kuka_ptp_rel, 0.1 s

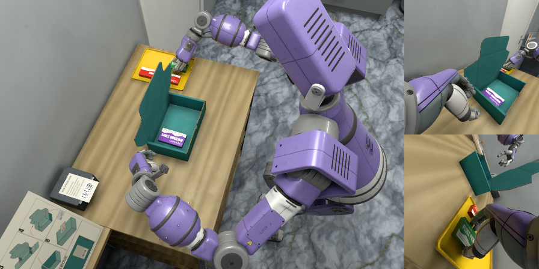R joints 64 36 -13 66 77 -78 -104, 617 -299 883, 50 1 -86, 0 100 1, 47, tips 15 15 125, 23 77 125, 7 76 125, -10 40 60. L joints 61 50 -16 97 91 -80 10, 505 215 1021, -24 -52 -82, -91 42 0, 34, tips 15 -22 125, 24 -71 126, 6 -71 125, -10 -40 66. Torso joints 439. Base. Camera 225 572 1994, 15 -45 -88, -96 -29 -2

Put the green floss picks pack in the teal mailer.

R: PTP_REL {A1 0.04, A2 0.31, A3 0.08, A4 1.10, A5 0.03, A6 -0.44, A7 1.00}
R: GRIP(31.6)
R: SET_ring({ring_x 0.0, ring_y 0.5, ring_z -1.7})
L: GRIP(33.8)
